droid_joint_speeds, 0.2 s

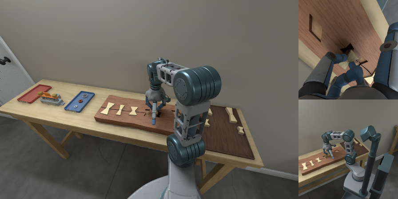R joints 26 -29 0 116 4 63 -66, 519 -69 85, 0 -3 -100, 42 91 -3, 10, tips 0 -16 158, 128 0 135, 0 14 158, 23 0 98. Torso joints 529. Base. Camera 19 137 647, 70 -23 -67, -31 -95 0

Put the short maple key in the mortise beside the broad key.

[-0.28, -0.01, 0.12, -0.09, -0.06, -0.02, 0.43, 1.00, 0.000, 0.000, 0.000, 0.000, 0.000, 0.000, 0.000, 0.000, 0.000, 0.000, 0.000, 0.000, 0.000, 0.000, 0.000, 0.00]
